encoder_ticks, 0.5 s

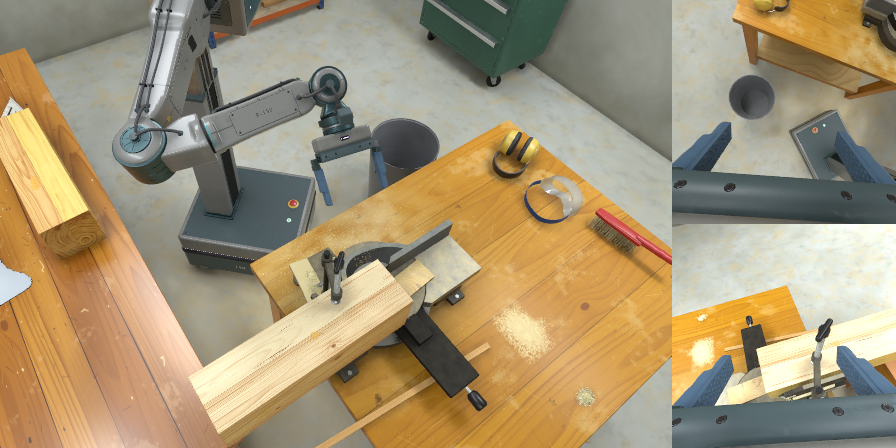R joints 4 75 123 31 -97 -97, 493 -592 1216, 41 -62 -67, -85 -53 -2, 110. L joints 8 110 125 -63 63 0, 443 386 1322, 28 -29 -92, -52 -84 11, 110. Torso joints 893. Camera 526 -1190 1962, -6 56 -82, 99 17 4
2088,2906,3450,2402,949,947,110,2142,3297,3468,1335,2762,2052,110,893

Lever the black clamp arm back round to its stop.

2019,2831,3457,2324,924,991,110,2141,3298,3467,1336,2761,2051,110,893
